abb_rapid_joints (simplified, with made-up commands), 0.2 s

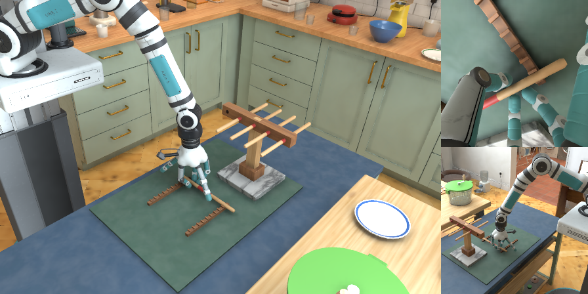R joints -32 57 97 -5 23 -53, 528 285 34, 7 0 -100, 0 100 0, 21, tips 0 -18 146, 113 -37 129, 11 15 147, -10 15 146, -112 -37 129. Torso joints 808. Base. Camera 1232 -384 857, -54 62 -57, 73 68 5
MoveAbsJ [-32.2,57.4,96.6,-5.1,22.5,-53.4], v10, fine, tool0;
g_MoveTo 20.7;
Set_thumb [0.0,-18.3,146.1];
Set_index [112.7,-36.8,129.1];
Set_middle [10.8,15.2,146.5];
Set_ring [-10.4,14.8,146.0];
Set_little [-112.3,-36.9,129.1];
Set_torso [808.1];
Set_base [0.0,0.0,0.0];

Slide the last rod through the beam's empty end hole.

g_MoveTo 16.8;
Set_thumb [0.0,-15.3,146.1];
Set_index [111.9,-36.4,130.0];
Set_middle [8.8,12.2,146.5];
Set_ring [-9.4,12.8,146.0];
Set_little [-111.9,-36.6,129.4];
Set_base [0.1,0.1,0.0];
